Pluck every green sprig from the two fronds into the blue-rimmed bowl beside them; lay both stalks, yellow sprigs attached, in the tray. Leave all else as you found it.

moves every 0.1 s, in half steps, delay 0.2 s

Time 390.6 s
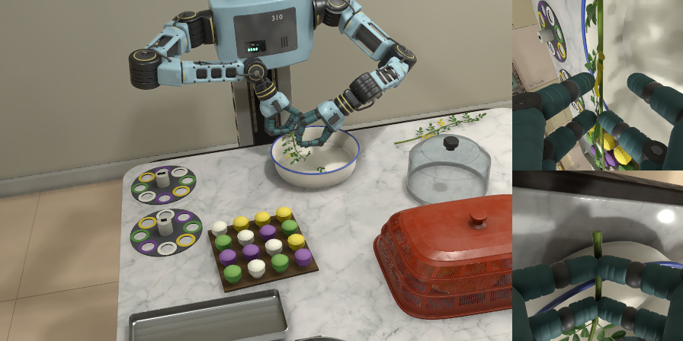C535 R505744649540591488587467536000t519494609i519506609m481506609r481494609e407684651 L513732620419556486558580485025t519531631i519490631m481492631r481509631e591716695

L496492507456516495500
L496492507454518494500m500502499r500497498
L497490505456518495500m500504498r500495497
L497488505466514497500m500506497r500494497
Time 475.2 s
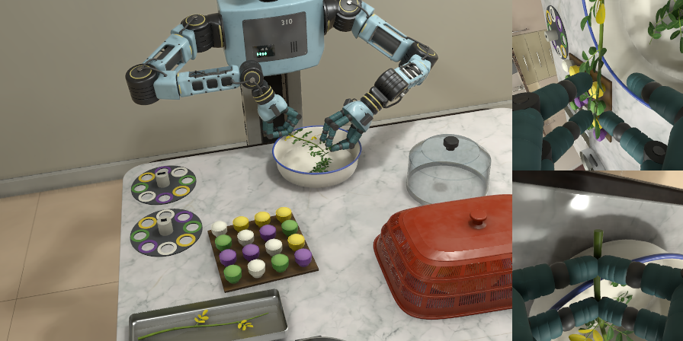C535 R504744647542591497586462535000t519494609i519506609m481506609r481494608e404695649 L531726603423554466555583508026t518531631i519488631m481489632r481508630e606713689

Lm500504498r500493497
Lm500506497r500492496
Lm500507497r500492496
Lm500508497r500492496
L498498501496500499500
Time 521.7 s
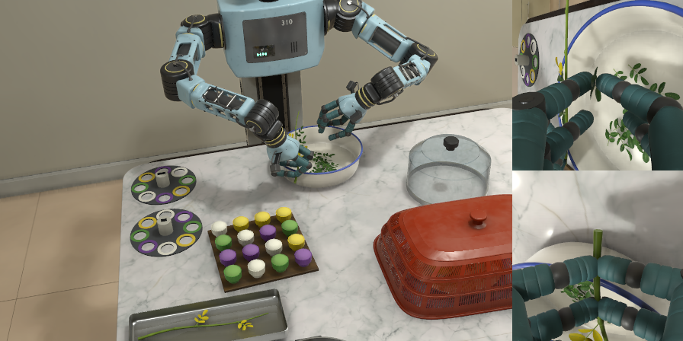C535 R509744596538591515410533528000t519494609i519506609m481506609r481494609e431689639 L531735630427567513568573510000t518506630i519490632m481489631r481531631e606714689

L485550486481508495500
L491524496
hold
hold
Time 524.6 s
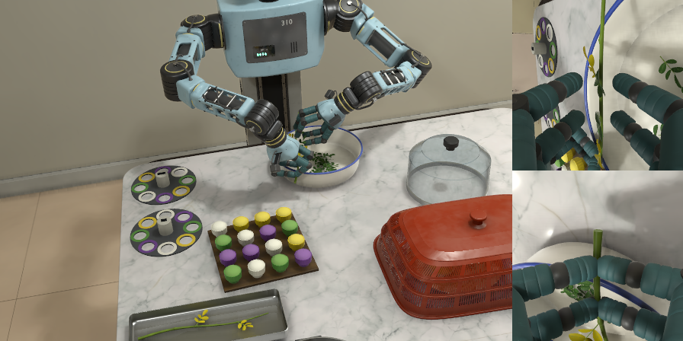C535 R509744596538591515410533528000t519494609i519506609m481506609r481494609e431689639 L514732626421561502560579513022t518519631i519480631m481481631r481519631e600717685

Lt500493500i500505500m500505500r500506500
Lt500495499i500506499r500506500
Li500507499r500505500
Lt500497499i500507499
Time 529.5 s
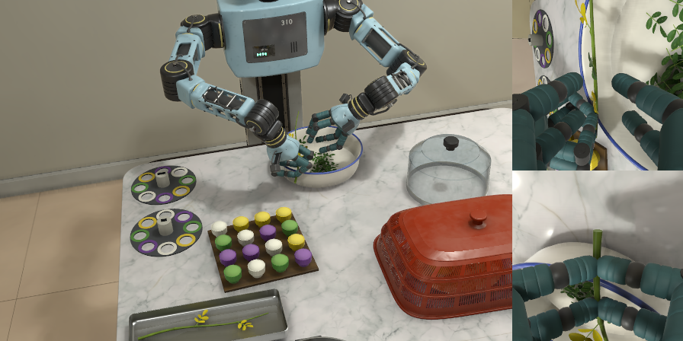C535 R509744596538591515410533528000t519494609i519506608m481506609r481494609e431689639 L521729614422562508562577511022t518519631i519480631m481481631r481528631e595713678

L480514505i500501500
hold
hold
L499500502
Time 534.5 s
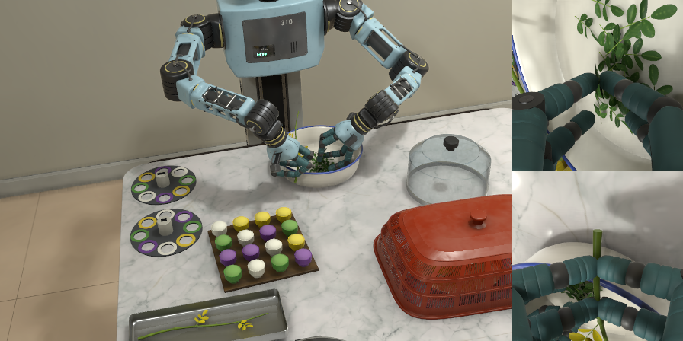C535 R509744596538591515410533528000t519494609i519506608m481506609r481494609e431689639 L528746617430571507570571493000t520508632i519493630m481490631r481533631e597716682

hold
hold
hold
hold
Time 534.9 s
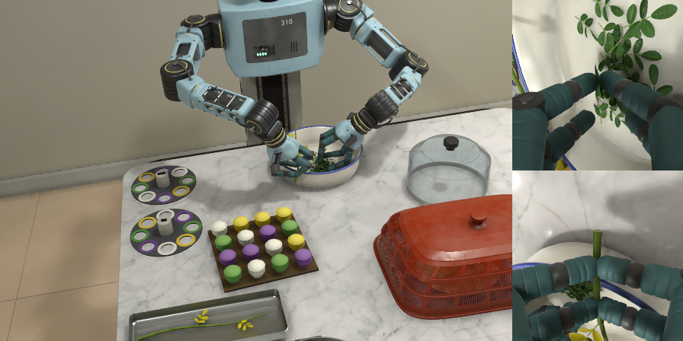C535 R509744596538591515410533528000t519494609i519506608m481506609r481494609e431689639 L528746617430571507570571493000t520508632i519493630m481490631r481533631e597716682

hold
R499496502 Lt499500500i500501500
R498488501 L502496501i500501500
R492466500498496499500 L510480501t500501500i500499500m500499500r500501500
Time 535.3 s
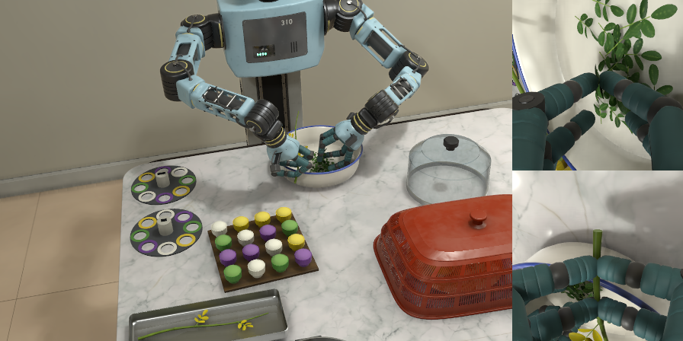C535 R509744596538591515410533528000t519494609i519506608m481506609r481494609e431689639 L528746617430571507570571493000t520508632i519493630m481490631r481533631e597716682

R482446499499488498500e497474497 L523456500t501502500i500498500m500497500r500503500
R458446495497466495500 L540424498t501505500i500495500m500494500r500506500
R434462491495442495500 L554400498t500511499i500490500m500492500r500504500
R417480486494424498500 L567394505500498500500t499508499m500493500r500499500
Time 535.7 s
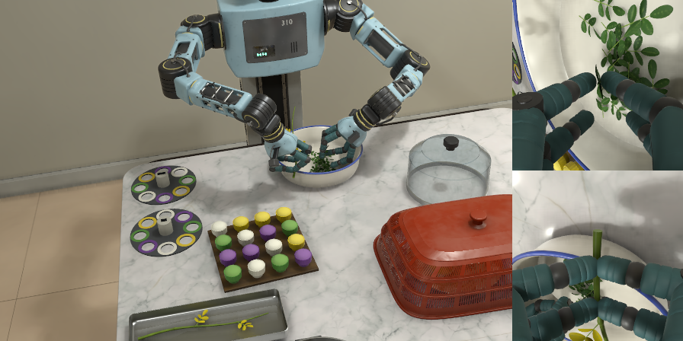C535 R506737596538591517408534521000t519494609i519506608m481506609r481494609e429686639 L531740616430571507571571493005t520511632i519490631m481488631r481535631e599714682

R410492487493414502500 L575398515500494500500r500494500
R410496487491412510500 L587416537500488500500r500491500e555462543
R412496489488412515500 L597432557500482500500r500490500
R413496492482414522500 L604444569502480501500r500490500
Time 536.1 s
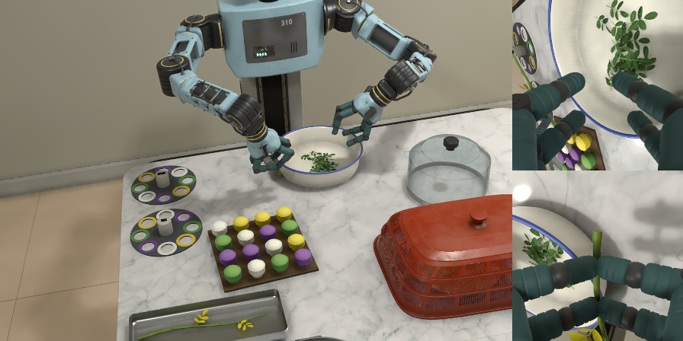C535 R493735593529592528408535481000t519494609i519506608m481506609r481494609e430685639 L542724617430571505571570494021t519519631i519482631m481481631r481534631e603709683

R415496492477414523500e493472502 L605448573502478501500r500490500
R417498493471416523500 L604448575502478501500
R418498491467416522500 L601450572502480501500
R417498493464418518500 L587458562502484501500
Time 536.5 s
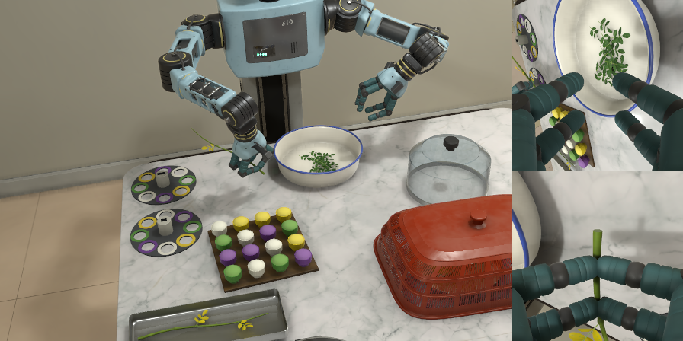C535 R478735591504596526427521435000t519494609i519506608m481506609r481494609e431682639 L560714628430571496571571503022t519519631i519481631m481481631r481522631e615703697

R415498492463418515500 L566468548500488500500
R413498492464418509500i499490491m499491493r499510492 L539480531500492500500
R411498493466416503500
R409498493471414499500e390496558
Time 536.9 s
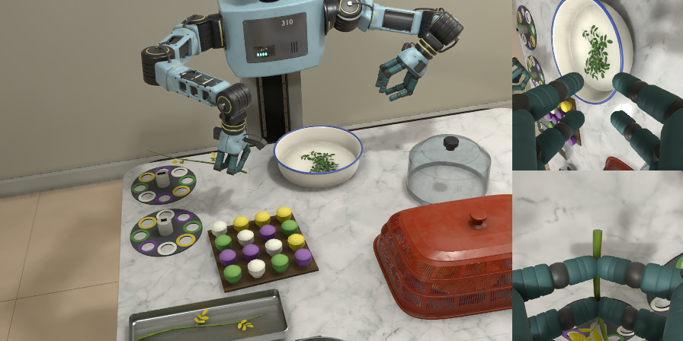C535 R462735589486599498473494404000t519494609i519506608m481506609r481494609e414678643 L575707638430571489570571511022t519519631i519481631m481481631r481519631e623694716

R405498492476414496500
R402498489485414494500
R400496488492412492500
R398496486500410494500
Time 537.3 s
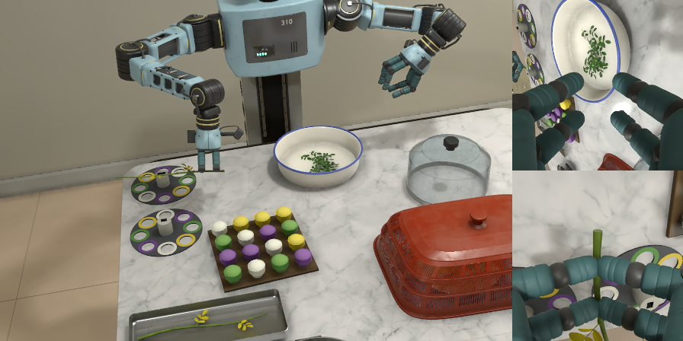C535 R448734587492597479517480404000t519494609i519506608m481506609r481494609e400678651 L576706638430571488570571511022t519519631i519481631m481481631r481519631e623694716

R398498486503410497500
R399498484508410500500
R401498484511410505500
R403496485514410510500
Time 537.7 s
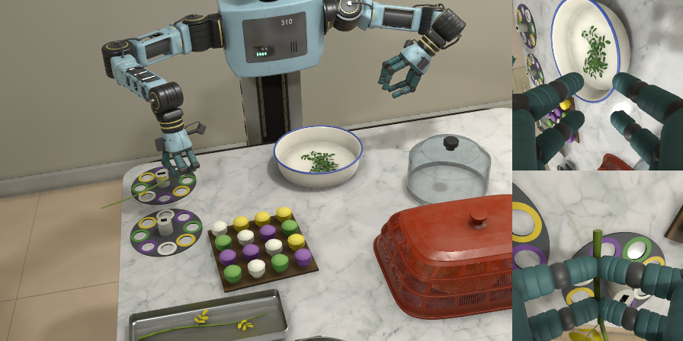C535 R429734584510597480568479430000t519494609i519506608m481506609r481494609e387681662 L576706639430571489570571511022t519519631i519481631m481481631r481519631e623694716

R403496485513410514500e520496480
R405496485512412516500e528492472
R405496485510412517500e533488469
R404498487508410519500
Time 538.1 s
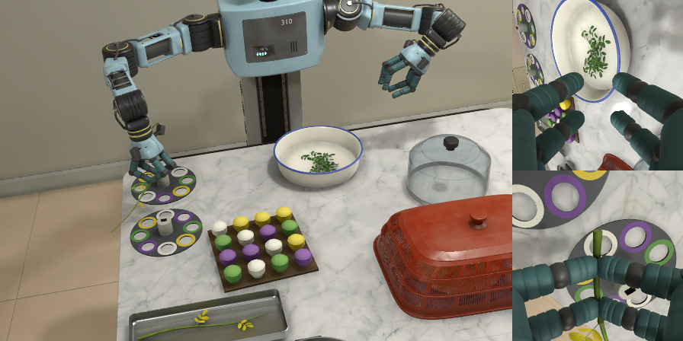C535 R412733581511599493595487473000t519494609i519506608m481506609r481494609e389681660 L576706638430571489570571511022t519519631i519481631m481481631r481519631e623693717

R407496486504412518500
R420496489503424513500
R438496492501442511500
R464498497502464507500
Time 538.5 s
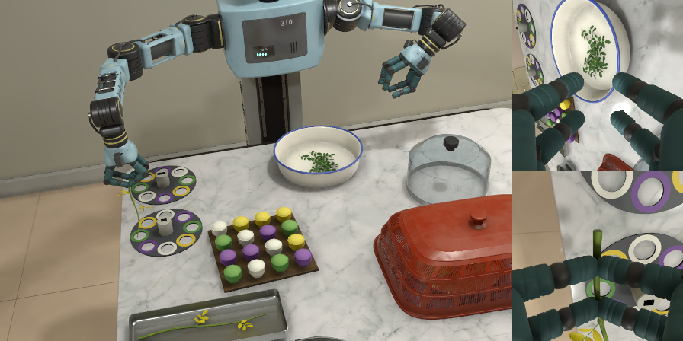C535 R397733579505600500598495518000t519494609i519506608m481506609r481494609e393680656 L576706638430571489570571511022t519519631i519481631m481481631r481519631e623694716

hold
R496498501
hold
R499498502498500501500
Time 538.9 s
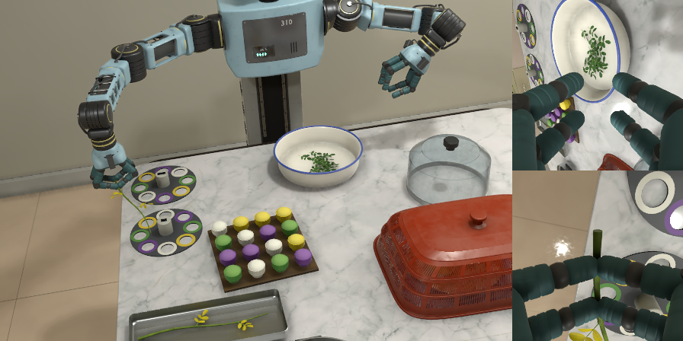C535 R391733578502600502592497538000t519494609i519506608m481506609r481494609e396680654 L576706638430571489570571511022t519519631i519481631m481481631r481519631e623694716

R501498502
hold
hold
hold
hold
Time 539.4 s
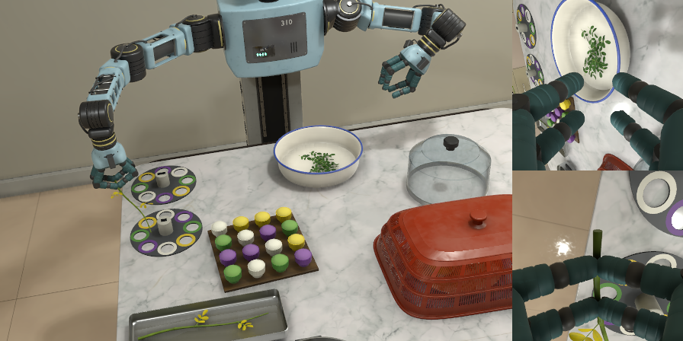C535 R391733578501600502592498538000t519494609i519506608m481506609r481494609e395680654 L576706638430571489570571511022t519519631i519481631m481481631r481519631e623694716

L501500502
R501498502
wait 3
B500499501
B498494504
B497488508
B495481513
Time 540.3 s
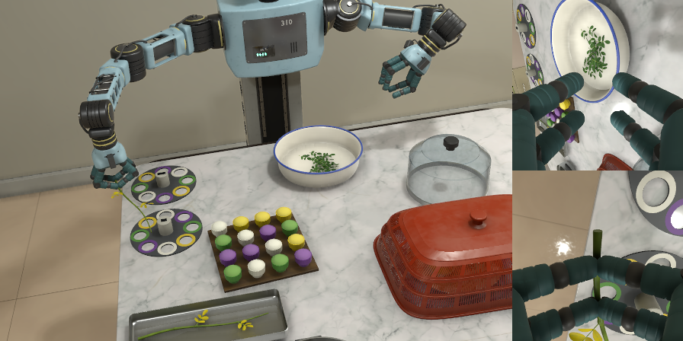C535 R391733578501600502592499539000t519494609i519506608m481506609r481494609e395680654 L576707639430571488570571511022t519519631i519481631m481481631r481519631e622694717

R495502503 B493474518
B491468522
B491462526
B490457529
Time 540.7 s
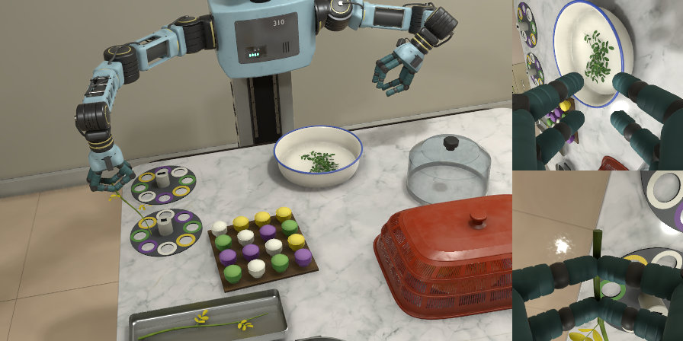C535 R389733575501600502591499543000t519494609i519506608m481506609r481494609e390680651 L571707643431571485569571514022t519519631i519481631m481481631r481519631e616694722

B488451533
B487447536
B486442540
B485438542
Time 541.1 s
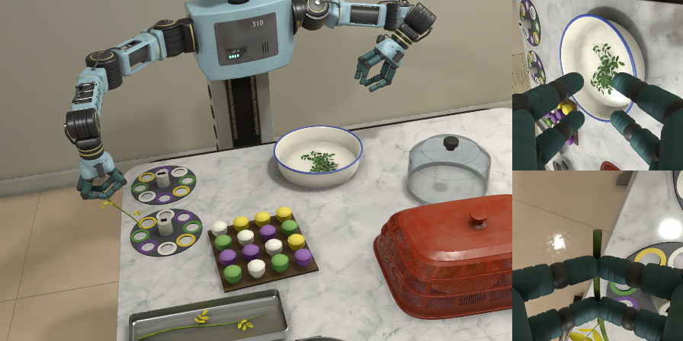C535 R383733566501600502586499552000t519494609i519506608m481506609r481494609e376680641 L557707653433571478567571521022t519519631i519481631m481481631r481519631e592694737

B484435545
B484432546
B484430548
B484428549
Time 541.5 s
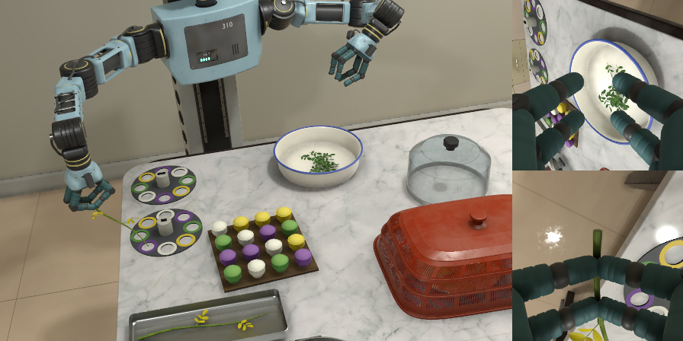C535 R379733556501600502579499561000t519494609i519506608m481506609r481494609e365680632 L542707662436571471564571529022t519519631i519481631m481481631r481519631e571694747

B484427550
B483427550
B483428550
L499500502 B483428549
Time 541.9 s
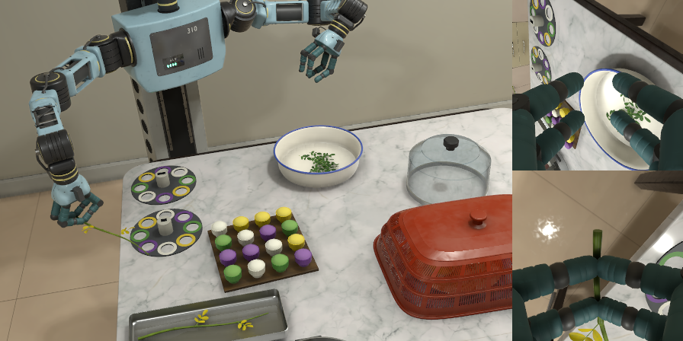C535 R374733540500600502568498573000t519494609i519506608m481506609r481494609e347680611 L517707671441571461559571539022t519519631i519481631m481481631r481519631e528694762

B484429548
B484432546
B485435545
B486438543
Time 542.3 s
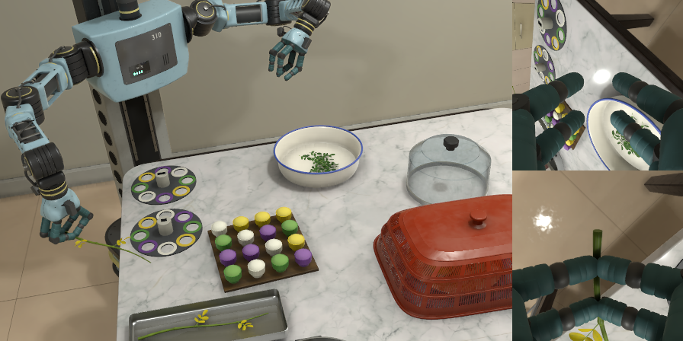C535 R372733528500600502559498581000t519494609i519506608m481506609r481494609e337680597 L498707676447571454554571546022t519519631i519481631m481481631r481519631e501694766

Ri499490492r499510491 B486441540
B487446537
B488451534
B489456530
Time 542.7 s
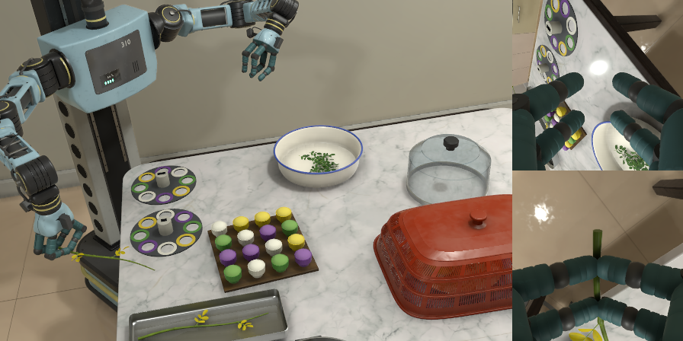C535 R372733515500600502548498588000t519494609i519506608m481506609r481494609e329680579 L478707678453571447548571552022t519519631i519481631m481481631r481519631e470694768

B490461526
B492467523
B493474519
B494480514
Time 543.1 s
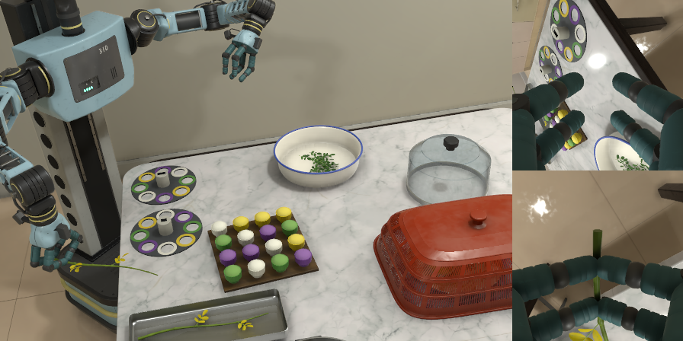C535 R373733506500600502540498592000t519494609i519506608m481506609r481494609e323680564 L463706678458571443542571557022t519519631i519481631m481481631r481519631e443694767

B496486509
hold
B500495504
B500489510
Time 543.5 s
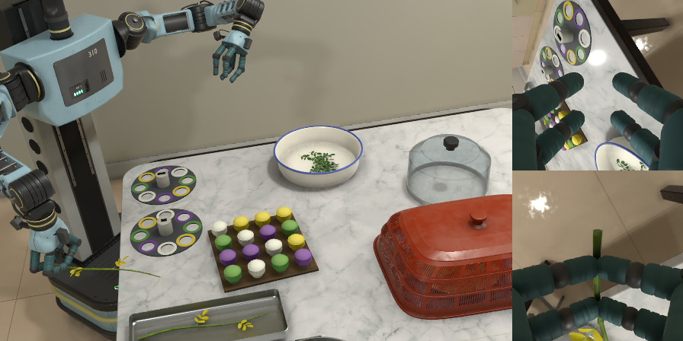C535 R373733503500600502537498593000t519494609i519506608m481506609r481494609e322680559 L458706678460571442541571558022t519519631i519481631m481481631r481519631e436694766

B501478520
B502468529
B502457538
B503449546
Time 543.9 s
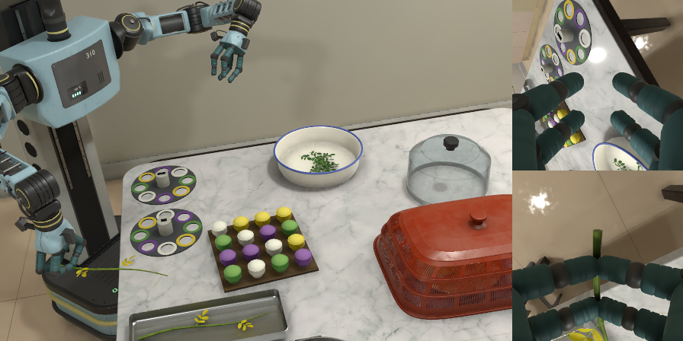C535 R378733501499600501533499594000t519494609i519506608m481506609r481494609e323680555 L456707679462570440538571559022t519519631i519481631m481481631r481519631e431694765

B504442552
B504437556
B504434559
B505433561
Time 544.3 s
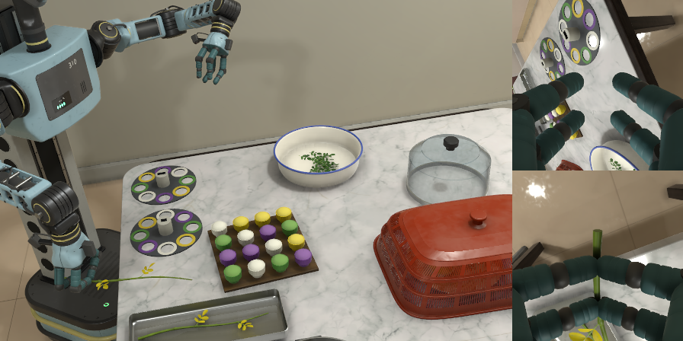C535 R394733487499600502518499598000t519494609i519506608m481506609r481494609e332680531 L443707675472571435528571565022t519519631i519481631m481481631r481519631e403694756

B506433561
B505435559
B504439555
B504445549
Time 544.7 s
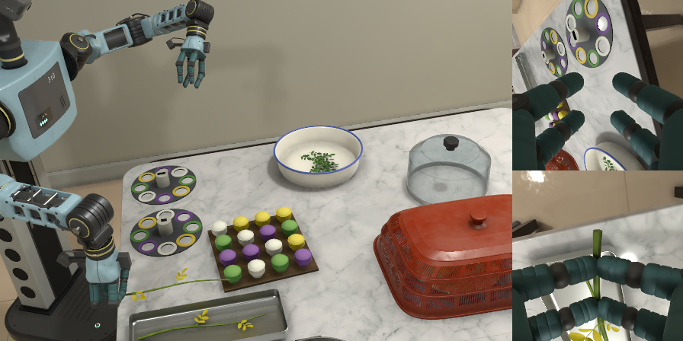C535 R414733476499600502500498600000t519494609i519506608m481506609r481494609e346680509 L430707669484571431516571569022t519519631i519481631m481481631r481519631e376694743

B503453542
B502462534
B501472526
B501483516
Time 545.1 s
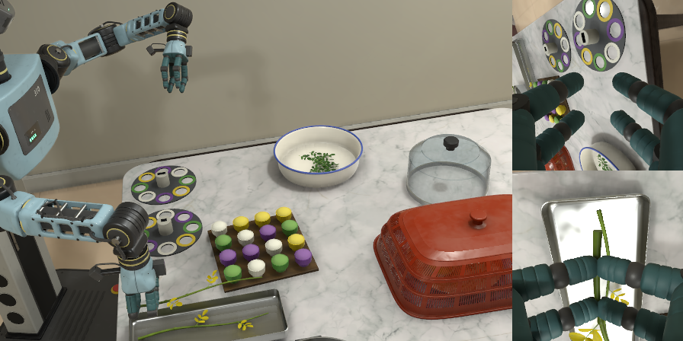C535 R429734470499600502488498599000t519494609i519506608m481506609r481494609e356680497 L421706664492571430508571570022t519519631i519481631m481481631r481519631e361694732

hold
hold
hold
hold
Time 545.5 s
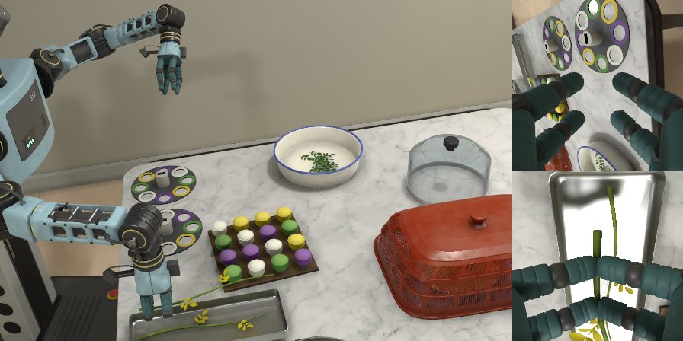C535 R434733469499600501484498599000t519494609i519506608m481506609r481494609e361680491 L419707663495571430505571571022t519519631i519481631m481481631r481519631e354694727

hold
hold
hold
hold
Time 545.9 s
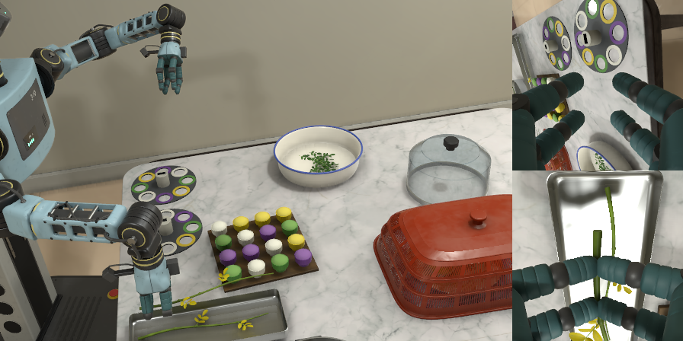C535 R434733469499600501484498599000t519494609i519506608m481506609r481494609e361680491 L419707663495571429506571570022t519519631i519481631m481481631r481519631e354694727

R494512500
R488528499
R480550497
R478568496
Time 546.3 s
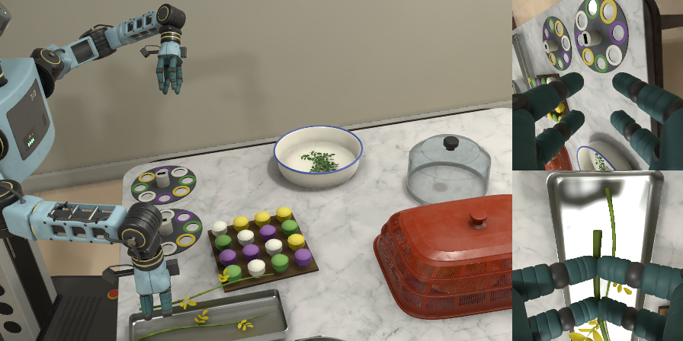C535 R434734469499600501484499599000t519494609i519506608m481506609r481494609e361680491 L419707663495571429506571570022t519519631i519481631m481481631r481519631e354694727

R482580497
R488582499
R494572500
R498556501
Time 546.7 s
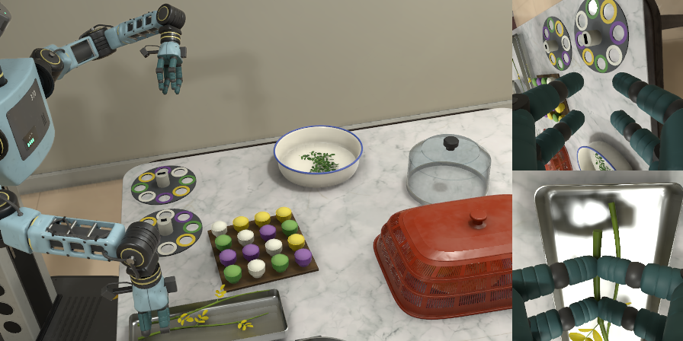C535 R431746469499600501484499599000t519494609i519506608m481506609r481494609e358684489 L419707663495571429506571570022t519519631i519481631m481481631r481519631e354694727

R498536501
R498520501
R498508501
hold
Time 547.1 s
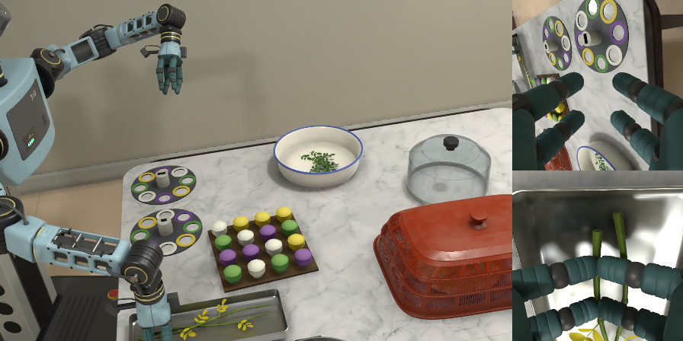C535 R431756469499600501484498599000t519494609i519506608m481506609r481494609e358688489 L419707663495571429506571570022t519519631i519481631m481481631r481519631e354694727

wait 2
R498500499500502500500t500505497i500493495m499493495r500508494
Rt500502499i500497498m500497498r500503498
Rt500499500i500501500m500501500r500499500
R498496499t500496500i500503500m500504500r500497500
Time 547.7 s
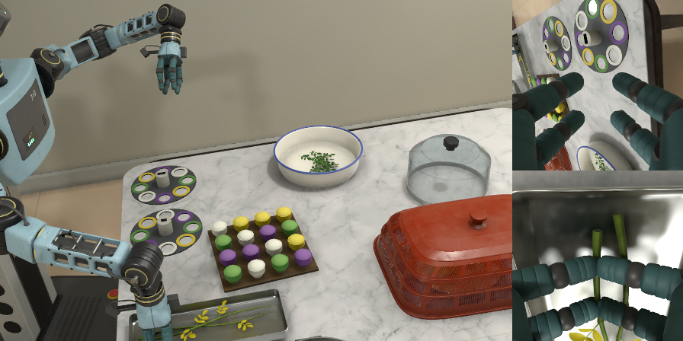C535 R431757469499600501485498599000t519494609i519506609m481506609r481494609e359689489 L419707663495571429506571570022t519519631i519481631m481481631r481519631e354694727

R498486501t500494500i500506500m500506500r500494500
R498472501t500492500i500509500m500509500r500491500
R498446501t500494500
R498422499r500495500e497468495
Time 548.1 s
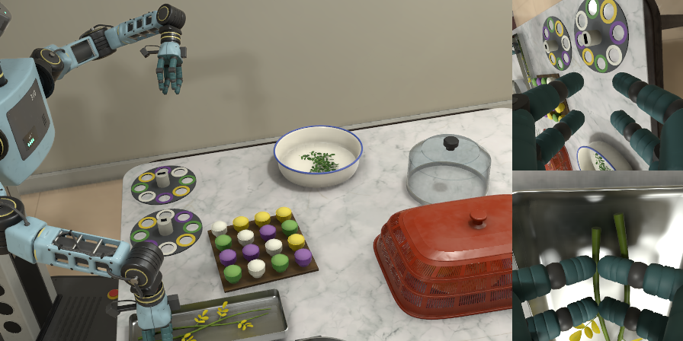C535 R431756468499600501485498599002t519490609i519509609m481509609r481492609e358689489 L419707663495571429506571570022t519519631i519481631m481481631r481519631e354694727

R498414499
R498424501
R498452501
hold
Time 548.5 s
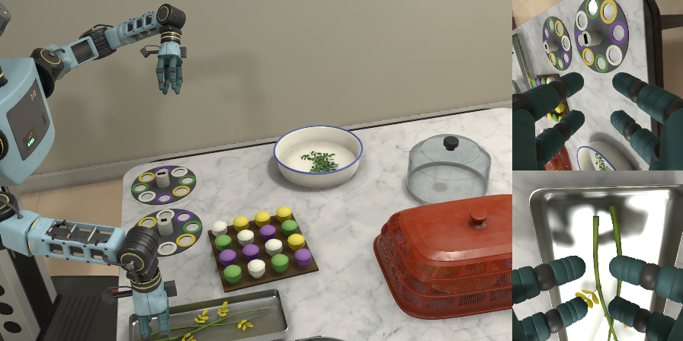C535 R431743468499600501485499599015t519484609i519516609m481516609r481484609e357683488 L419707663495571429506571570022t519519631i519481631m481481631r481519631e354694727

hold
hold
R498478501t500494500i500506500m500506500r500494500 Lt500506500i500493500m500494500r500506500
R498452501t500484506i500516506m500516506r500484506 Lt500518500i500482500m500482500r500518500
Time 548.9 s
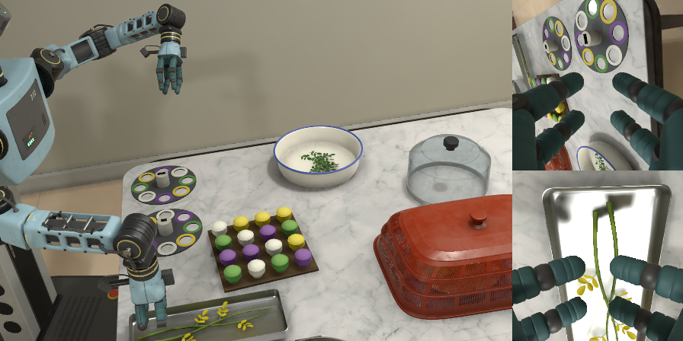C535 R431739469499600501485499599015t519484609i519516609m481516609r481484609e357682488 L419707663495571429506571570022t519519631i519481631m481481631r481519631e354694727

R498418501t500476517i500526520m500526520r500474520 Lt500522500i500477500m500477500r500523500
R495396503t500482518i500522519 Lt500517500
R485394517
R470408536t500495505
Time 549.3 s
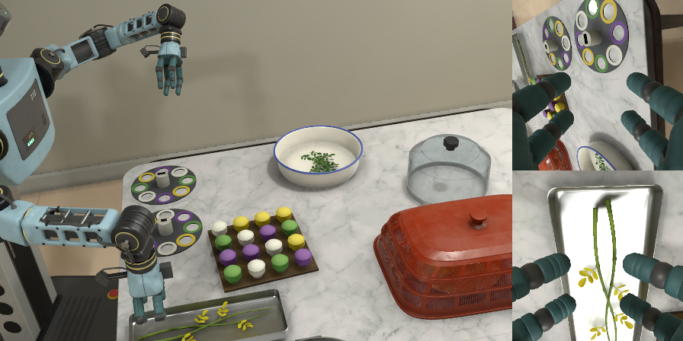C535 R431730469499600501485498599053t519465621i519534621m481534622r481466622e357679488 L419707663495571429506571570058t519538631i519464631m481464632r481537632e354694727

R449434559e445478473
R434456580e434494466
R422470593e428502467
R418476598
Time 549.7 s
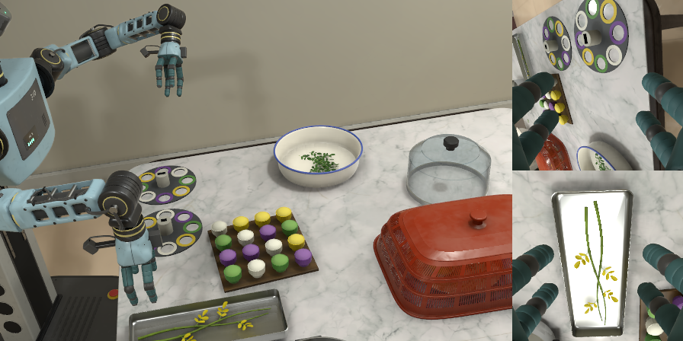C535 R427716473499600501485499599070t519458629i519543629m481543629r481457629e353675486 L419707663495571429506571570069t519543631i519458631m481457631r481543632e354694727

R418476600
R418476600
R420476601
R418478600
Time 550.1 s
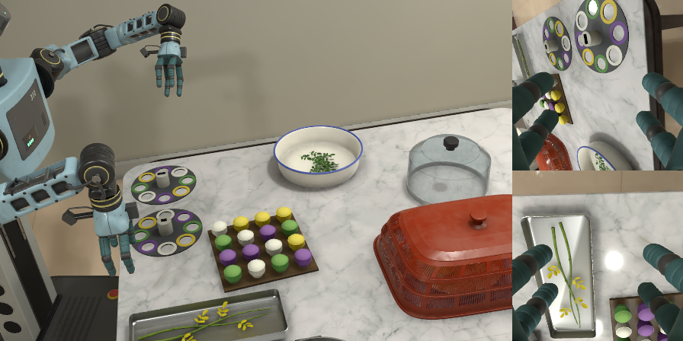C535 R414711490500600500485500599070t519457629i519543629m481543629r481457629e340676481 L419707663495571429506571570069t519543631i519457631m481457631r481543631e354694727

R420478601
R421478597
R431482583
R446486564
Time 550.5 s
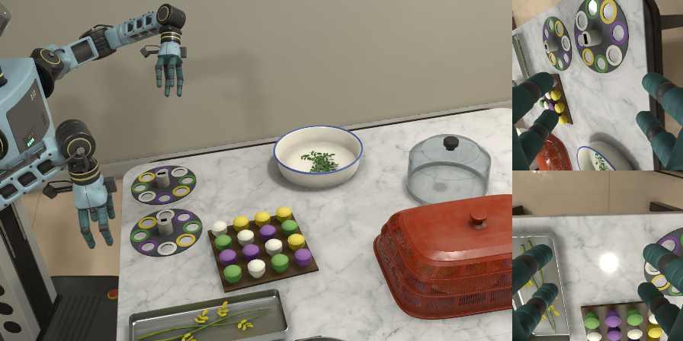C535 R400707507500600500485500599070t519457629i519543629m481543629r481457629e333677479 L419707663495571429506571570069t519543631i519457631m481457631r481543631e354694727

R467492539
hold
R494500507
hold
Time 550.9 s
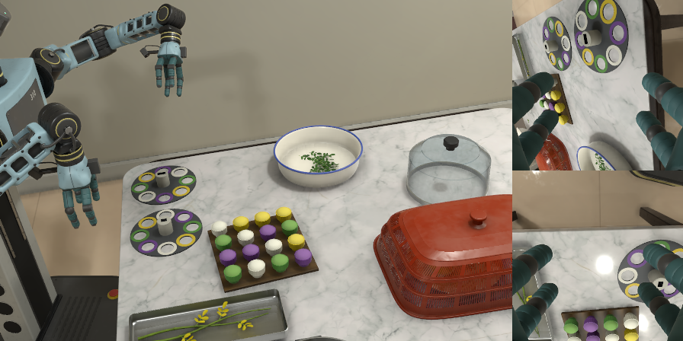C535 R390704519499600500485499599070t519457629i519543629m481543629r481457629e332677479 L419707663495571429506571570069t519543631i519457631m481457631r481543631e354694727

hold
hold
hold
hold
